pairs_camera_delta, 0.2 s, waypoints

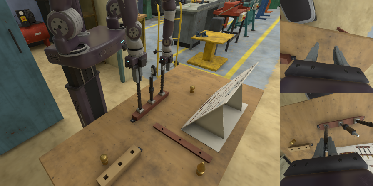R -10 -68 736, 6 80 59, 68 -47 57, 14. L 191 -167 1147, 4 80 59, 68 -46 57, 48. Base. Camera 629, -5 -80 -60

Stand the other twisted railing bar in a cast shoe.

R: position x=+0 y=+3 z=+2 grip=-14 | L: position x=+0 y=+0 z=+0 | base forward=+0 left=+0 turn_left=+0.0
